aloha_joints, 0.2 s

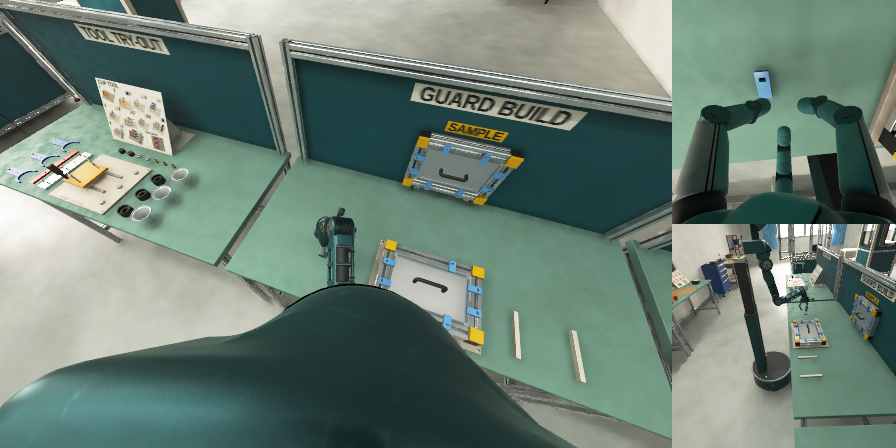R joints -13 7 102 20 -75 148, 455 121 78, -1 -1 -100, -71 -71 2, 38, tips 0 -27 152, 24 14 153, -24 14 153. Torso joints 811. Base. Camera 98 16 842, 52 12 -85, 22 -97 0
[-0.222, 0.120, 1.773, 0.354, -1.308, 2.588, 0.25, 0.000, -0.027, 0.152, 0.024, 0.014, 0.153, -0.024, 0.014, 0.153, 0.811, 0.000, 0.000, 0.000]

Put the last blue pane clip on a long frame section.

[-0.258, 0.168, 1.609, 0.412, -1.209, 2.496, 0.26, 0.000, -0.027, 0.152, 0.024, 0.014, 0.153, -0.023, 0.014, 0.153, 0.811, 0.000, 0.000, 0.000]
